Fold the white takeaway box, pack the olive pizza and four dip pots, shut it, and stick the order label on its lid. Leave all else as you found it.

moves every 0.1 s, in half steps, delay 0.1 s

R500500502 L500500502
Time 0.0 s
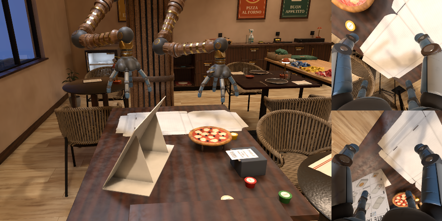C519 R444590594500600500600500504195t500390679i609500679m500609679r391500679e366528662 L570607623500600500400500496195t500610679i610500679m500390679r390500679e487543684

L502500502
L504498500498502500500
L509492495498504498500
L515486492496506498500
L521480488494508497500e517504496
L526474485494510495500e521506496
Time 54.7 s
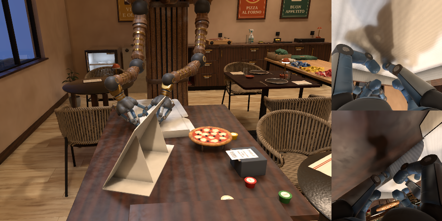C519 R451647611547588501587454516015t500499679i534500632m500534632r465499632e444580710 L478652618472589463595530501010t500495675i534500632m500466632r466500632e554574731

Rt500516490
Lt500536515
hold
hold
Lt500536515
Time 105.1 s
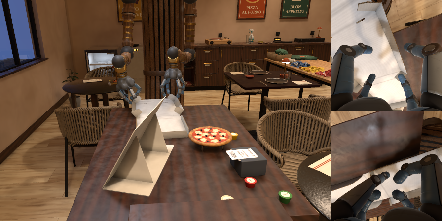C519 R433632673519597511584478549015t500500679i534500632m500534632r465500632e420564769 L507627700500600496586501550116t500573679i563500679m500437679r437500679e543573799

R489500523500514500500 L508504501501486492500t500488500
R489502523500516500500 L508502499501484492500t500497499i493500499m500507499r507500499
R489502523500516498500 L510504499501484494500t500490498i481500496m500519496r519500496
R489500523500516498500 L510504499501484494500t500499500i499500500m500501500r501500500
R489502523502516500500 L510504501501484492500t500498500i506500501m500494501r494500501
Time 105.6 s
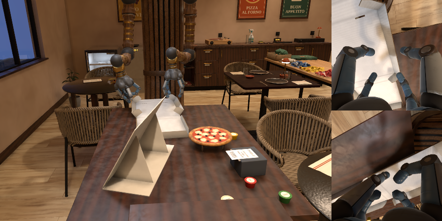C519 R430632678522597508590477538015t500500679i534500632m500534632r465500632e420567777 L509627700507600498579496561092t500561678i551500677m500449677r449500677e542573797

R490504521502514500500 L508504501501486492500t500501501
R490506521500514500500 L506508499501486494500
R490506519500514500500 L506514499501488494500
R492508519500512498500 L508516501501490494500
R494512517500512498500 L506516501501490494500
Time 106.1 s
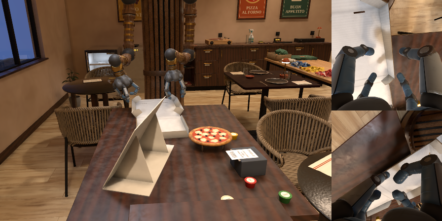C519 R427633683523597506594477525015t500500679i534500632m500534632r465500632e420569784 L511629699513599500570491571102t500561679i560500679m500439679r439500679e541573795

R496516518500512500500 L506522501501490494500
R496520518500510500500 L504528502500492496500
R496522514500508500500 L504530502498494496500
R499522512500508500500 L504530500498494496500
R501528512500506500500 L502536500500496496500
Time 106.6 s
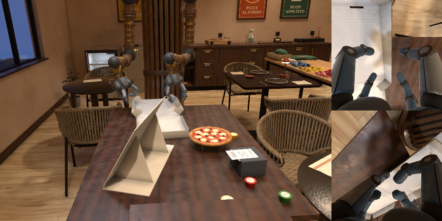C519 R426637687524597503596476516015t500500679i534500632m500534632r465500632e421570788 L513636699518598502563487576102t500561679i560500679m500439679r439500679e541573793

R501532510500504500500 L502542500
R501532508500504500500 L502544500500498498500
R501530506500504500500 L502542502498498498500
R501520506 L500526502498498498500
hold
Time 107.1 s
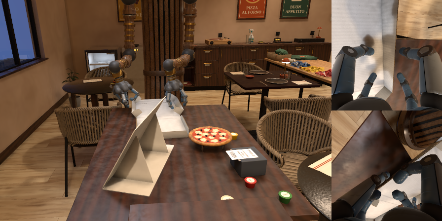C519 R426645689524597503596476511015t500500679i534500632m500534632r465500632e421571790 L513647699521598503561485578102t500561679i560500679m500439679r439500679e540573792

hold
hold
hold
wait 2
R502498502 L500500502
hold
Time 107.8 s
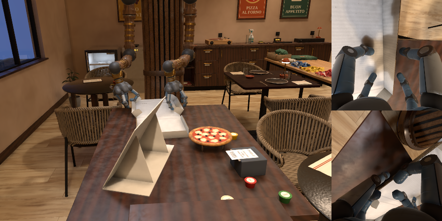C519 R426645689524597503596476511015t500500679i534500632m500534632r465500632e421571790 L513647699521598502560485578102t500561679i560500679m500439679r439500679e540573792

hold
hold
R512502503 L490502501
R526502505500502500500 L478502502
R532500506 L474500501
R531500508 L474500501
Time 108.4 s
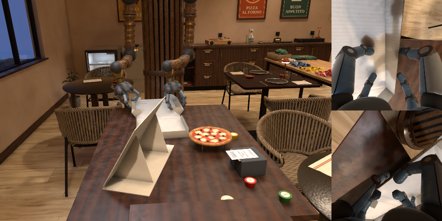C519 R430645690524597503596476511015t500499679i534500632m500534632r465500632e422571791 L510647699521598502560485578102t500561679i560500679m500439679r439500679e540573791

R531502508t500501500 L472500499
R527502509 L472502499500502500500
R506502515500506500500 L474502495500508502500
R485502523500514500500 L475502489500512502500
R473500529498516500500t500501499 L471500487500516500500
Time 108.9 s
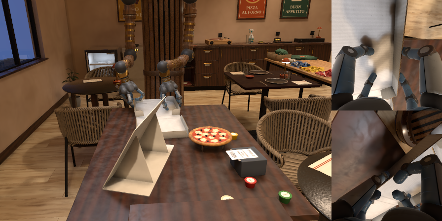C519 R435645692524597502597476507016t500498680i534500632m500534632r465500632e423572796 L503647697521598502564485576103t500562679i560500679m500439679r438501679e538572787

R468502533500518500500 L467500488500518500500t500498499r501498500
R468502535500520500500t500502498 L465500490498520500500
R470500537500520500500t500504498 L465500490498520500500r502498500
R470500537500520500500t500505497 L465500488500520502500t500498500
R472502533500520500500 L463500486500520502500
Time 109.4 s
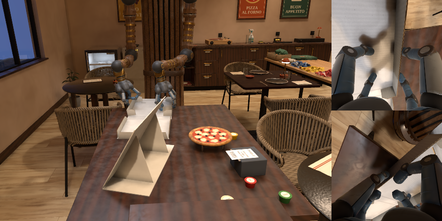C519 R426645701524597497597476490017t500498680i534500632m500534632r465500632e423573807 L494647694521598498576485563102t500561678i560500679m500439679r439500679e535571782

R475502529500520500500t500505497 L464502484500520500500
R475502523500520500500t500504498 L464502478500520500500
R477500511500518500500 L465500468500518502500
R482500502500516500500 L468500460500518502500r502499500
R483500488500516500500 L471500452500518500500
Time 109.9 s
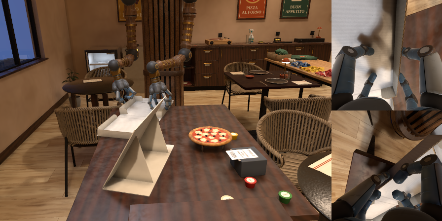C519 R419645706523597493593476472014t500500678i534500632m500534632r465500632e424573813 L484647686520598494587485548102t500561679i560500679m500439679r439500679e531569773

R486502478500516500500 L474500449500514500500
L484500466500508502500t500499500
R498500496
hold
Rt500502499
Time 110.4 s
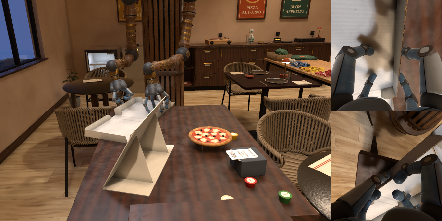C519 R416645703522597491590476464014t500500678i534500632m500534632r465500632e423573811 L480647677519598493590485540102t500560679i560500679m500439679r439500679e528567766

hold
R502502498 L500502498
R499502490500504500500 L496502485500502500500r502499499
R498500480500506500500 L491500469500506500500
R496500467500508500500 L485500450498508500500
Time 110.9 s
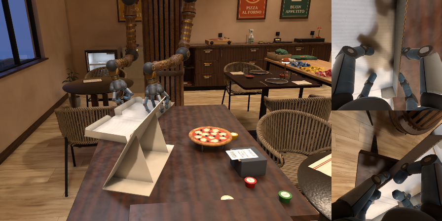C519 R416645701522597491590476463014t500500679i534500632m500534632r465500632e423573808 L479647675519598493591485539101t500560679i560500679m500439679r439500679e526566763

R495500457500508500500 L485500438498508500500
R496500447500508500500 L486500430500508500500r502499500
R499500441498508500500 L488500426500508502500t500500501
R499500441498506500500 L492498431500506502500
R500500446 L495498439498504500500
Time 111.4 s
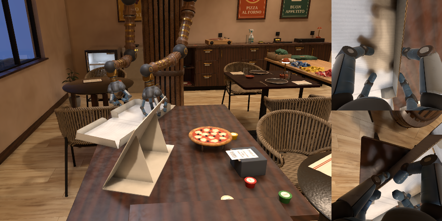C519 R415645687522597489587476456014t500500679i534500632m500534632r465500632e420572795 L476647656519598491593485532102t500561679i560500679m500439679r439500679e520557745

R501498456500502500500 L497500451498504500500t500500499
R502498468 L500500466
R502500484498502502500 L500506484
L500514496496500498500r501498500
R502500502 L500518504
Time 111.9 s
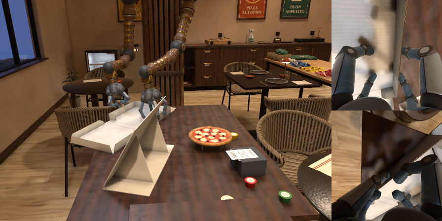C519 R415645678521597489586476455014t500500679i534500632m500534632r465500632e419570788 L475648646520598490594484531102t500561679i561500678m501440678r440500679e516551737

R498498504 L502520504496500496500
R480490518 L504520504m500499501
R464478534500502498500
R477462548498514496500t500499500 L506520505i501498502m500498502
R500450556497528494500t500498501 Lm500497502
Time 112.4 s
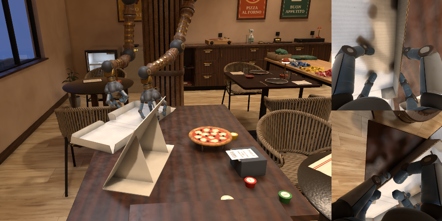C519 R409640685522597487583475451012t500502677i534500632m500534632r465500632e420571795 L475648646520597490594484531100t500561679i560502678m500441678r439501679e515550737

R521452561495536493500
R535460562495536493500 Li501497502m500496502r501497500
R551474566497534494500 Lt500499500i501496502
R565484568496534496500 Lm500495502
R577492569496534498500 Li502496502r501497500
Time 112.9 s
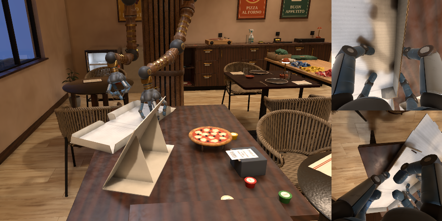C519 R418630700521595476564468430014t500500679i534500632m500534632r465500632e426572821 L475648646519598490594485531100t500561679i560502678m500441678r439501679e515550737

R585498572496534496500 Lt500498501i502496503r501496500
R587500572496532496500 Li502496503m500494503
R585502572496532498500 Li502495503
R583508568496532498500 Lt500499500r502497500
R584516562494530497500 Lm500494502
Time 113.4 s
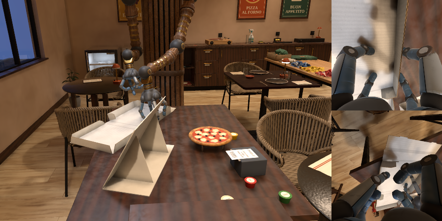C519 R442630721513593467535464413014t500500679i534500632m500534632r465500632e432566848 L475648646519598490594485531100t500560680i560501679m500441679r439500679e515550736

R585530554494528497500 Lt500499499i503495501m500493501
R583544548496524498500
R578550539496522500500e502484536 Lt500500499i504495501r502498499
R569550532496518500500e482492520
R546536521496512498500e477498509 Lm499493501
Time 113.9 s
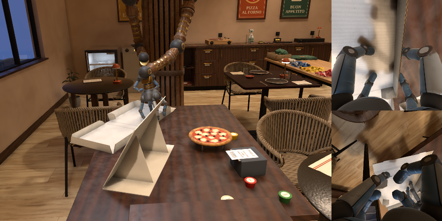C519 R463640733505592461514460409014t500500679i534500632m500534632r465500632e434561860 L475648646519598490594485530101t500560679i560500679m500440679r439499679e516550737

R521518510e482502502
Re488502499
R500504500500500500500 Lm500492502
Li505495501r502499500
hold
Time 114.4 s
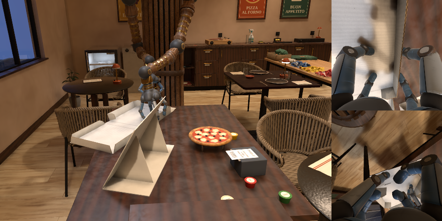C519 R466642735505591460511459409014t500500679i534500632m500534632r465500632e432561861 L475648646519598490594485530101t500560679i560500679m500440679r439499679e515550736

hold
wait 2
R498504498 Lm499491502
hold
hold
Li505495502
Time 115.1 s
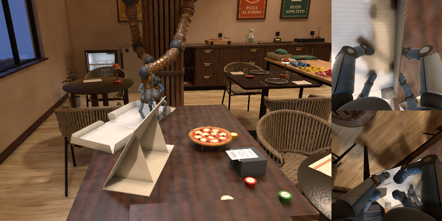C519 R466643734505591460511459409014t500500679i534500632m500534632r465500632e432561860 L475648646519598490594485530101t500560679i560500678m500440679r439500679e516550737

hold
R500518500
R498548500 Lm499490502r502499499
R494568497500498500500
R494572495
R493556489
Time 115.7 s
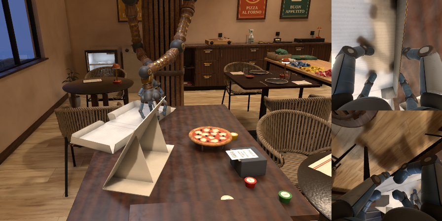C519 R465655734505591460512460409014t500500679i534500632m500534632r465500632e432563857 L475648646519598490594485530101t500560679i560500678m500440679r439500678e516550737

R487526476 Li506495502
R482506466 Lr502500500
R480500462
R485502472
R494498485 Lm499489502
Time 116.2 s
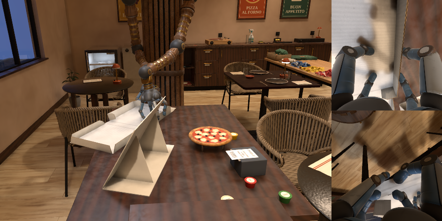C519 R461658726505591460512460409015t500499679i534500632m500534632r465500632e431566850 L475648646519598490594485530101t500560679i560500679m500440679r439500679e516550737

R496488496
R498476500 Lt500501500
R500468500
R500466500
R498464496502498500500t500502499 Lr503499500
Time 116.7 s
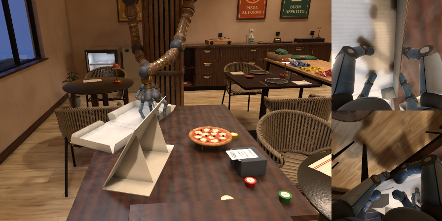C519 R461651726505591460512459409016t500499679i534500632m500534632r465500632e431565852 L475648646519598490594485530102t500561679i560500679m500440679r439500679e516550737

R495460487504496500500
R492458483504494500500 Lm498489502
R490458483504492500500 Lt500499500i507496503m498488503r503498500
R488462479504490500500t500504498
R485466470506484501500
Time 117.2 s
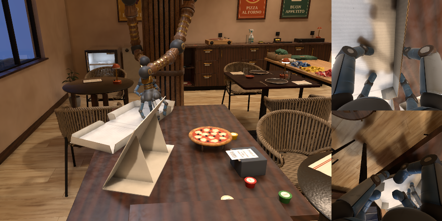C519 R459640722507593463518462409017t500497680i534500632m500534632r465500632e429567848 L475648646519598490594485530103t500562679i561499679m500439679r439501679e516550737

R482468464506478503500t500505497
R480468464504476502500t500506497 Li507497502r504498499
R480476462504476500500t500506497 Lt500498500
R478484459504472500500t500506497 Lm498488502
R477490457506468503500 Li507497501
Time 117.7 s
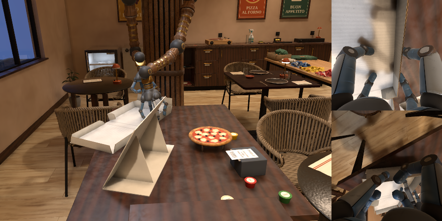C519 R454633712514594469539466415015t500500679i534500632m500534632r465500632e427570836 L475648646519598490594485530101t500561679i560499679m500440679r439500679e516550737

R479494457506468503500t500505497
R479498455504468502500
R477506455502466500500 Lm497488501
R478514459500464500500 Lr503498499
R480520466498464500500t500502498
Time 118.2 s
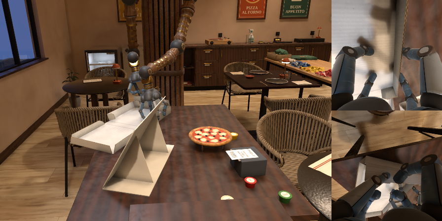C519 R448633701522595479568469433012t500502678i534500632m500534632r465500632e425572821 L475648645519598489594485530102t500560679i559498678m499438679r438500679e516550737

R485528472498464500500t500502499 Li508499502
R490532479500464500500t500500499 L503522508499500494500t500501500i509500502r505499499
R494528485500472500500t500498501 Li509501502m500490502
R499518494498486500500t500495503 Li510501502r506499499
Rt500493505 Li510502502m501490502
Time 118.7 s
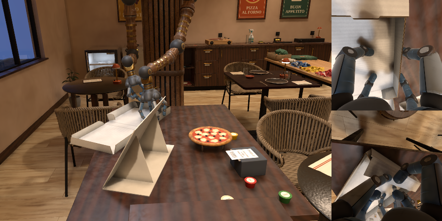C519 R446637698527595484581469451007t500508673i534500632m500534632r465500632e425573813 L475648645519598490594485530103t500561679i559498678m499438679r438500679e516550737

R500510500500500502500t500492506 Lm501490502
Rt500490506 Li511502502
Rt500490506 Li511503502m501491502
R500510500t500491505 Lr506499499
Rt500489506 Lm501491502
R500510500t500488507 L507504507500500498500t500494500i497502501m501503501r501500500
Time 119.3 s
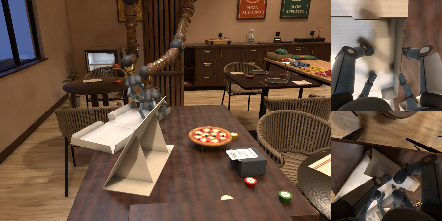C519 R446637698527595484582469451007t500507674i534500632m500534632r465500632e425573813 L475648645519598490594485531102t500561679i560498678m499439679r439500679e515550736

Rt500486507 L514472502504496504500t500489500i490502501m501510500
Rt500486507 L511444505505496513500t500488500m501513499r499500500
Rt500483508 L504432521504500523500t500488500i487500499m500514499
L501444542501502524500t500496499i493500498m500506498r507500499
L508458555500500520500t500486495i477500492m500522493r527500494
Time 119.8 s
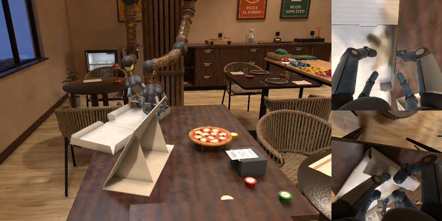C519 R446637697527595483582468451011t500504676i534500632m500534632r465500632e425573813 L476636648506600493595497532076t500546679i549500679m500451679r439500679e524558746

L517476566498500516500t500498500i498500500m500502500r501500500
L526492575497500510500i501500502m500501502r499500501
Rt500485508 L531502584495500506500r498500503
L532506588494500503500r504500501
Rt500484508 L532508588494500503500t500499500i497500500m500503500r503500500
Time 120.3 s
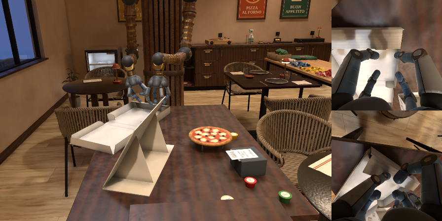C519 R447637697527595483581468451011t500503677i534500632m500534632r465500632e425573813 L481631667494599489595509531067t500543679i544500679m500457679r449500679e534569771

Rt500482508 L532508588494500503500t500489496i484500494m500516494r514500495
L526512569496500502500t500501500i501500500m500499500r505500500
Rt500482509 L514522538
Rt500484508 L505528513i509500503
Rt500484508 L502530504t500502501
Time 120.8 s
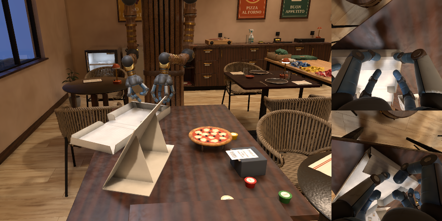C519 R447637697527595483581468451013t500501678i534500632m500534632r465500632e425573813 L487635684492598484594513531065t500543678i542500678m500458678r457500678e539572788

R498502504t500484508 L502524504
R497482506t500483508 L502512504
R476476513502498502500
R439486527504494502500t500499500
R415500537504490504500t500512495
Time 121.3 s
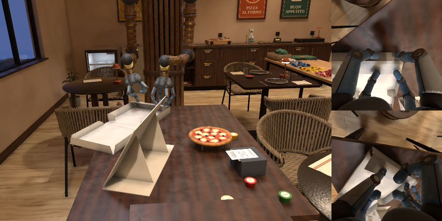C519 R442633699526595484583470452030t500484686i534500632m500534632r465500632e424573814 L487638684492598484594513531067t500544679i543500679m500457678r457500678e539572788

R413514537503490506500t500514494
R432536529503492506500t500511495 Lr499500501
R460566520505496507500
R487566509 Lm499499501
R508534497
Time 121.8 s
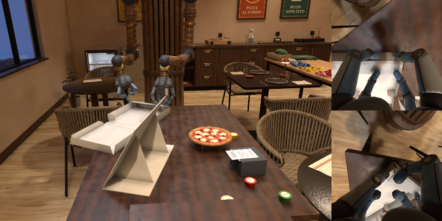C519 R425642706523597489587475457015t500499679i534500632m500534632r465500632e424573816 L487638684492598484594513531067t500544679i543500679m500457678r457500678e539572788

R519510492
R523504491 Lr499500501
R519502492t500501499 Lm499498501
hold
Rt500503498
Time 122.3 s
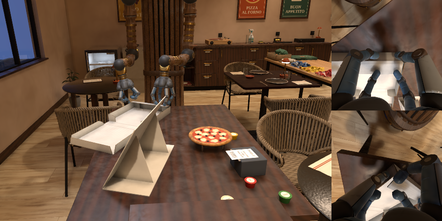C519 R429645704522597489587476457017t500497680i534500632m500534632r465500632e424573815 L487638684492598484594513531067t500544679i543500679m500457679r456500679e539572788

R504502500
Rt500504498 Lm500498501
Rt500505498
hold
Rt500505497
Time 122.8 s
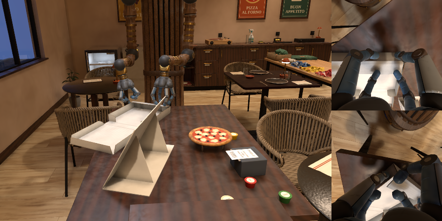C519 R429645704522597489587476457016t500498680i534500632m500534632r465500632e424573815 L487638684492598484594512531067t500544679i543500679m500457679r456500679e539572788

hold
L500512502t500494500i494500500m500505500r506500500
Rt500505497 L500522496504500498500t500488500i489500500m500511500r511500500
L501530494508500497500t500496498i494500498m500506498r506500498
L498532496511500495500t500488495i482500493m500519493r520499493
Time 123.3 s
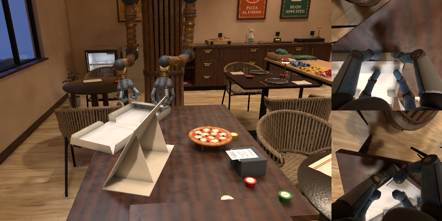C519 R429645704522597489587476457015t500499679i534500632m500534632r465500632e424573815 L487640683493599485594512531055t500536679i537500679m500461679r460501680e538572785

L498530500513500493500t500480490i470500485m500531485r533499484
L500530504515500494500t500475488i465500481m500536481r538499480
L502530502515500494500i471497484m502528486r527502486
L502532502515500494500t500485492i478496487m504517491r517504491
R494498503 L500530500513500493500t500490496i486495492m503511495r510504496
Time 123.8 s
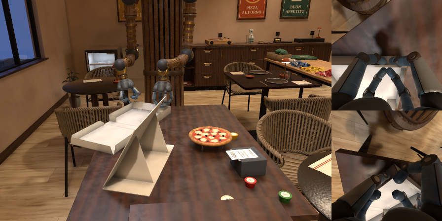C519 R429645704522597489587476457013t500501678i534500632m500534632r465500632e424573815 L487645682498600496595503532017t500522672i518505671m497485668r485496668e535570777

R481488508t500502499 L500534502511500493500t500492497i489494494m503508497r507504498
R482468500504494498500t500500501 L502536502509502495500t500494498i491494496m504505499r505504500
R498446480509484493500t500497502 Lt500495498i493494497m504503500r503504500
R519444460513478487500 Lt500496499i495494499m504502501r501505501
R538464448517472488500 Lt500498500i497494500m505500501r500505502
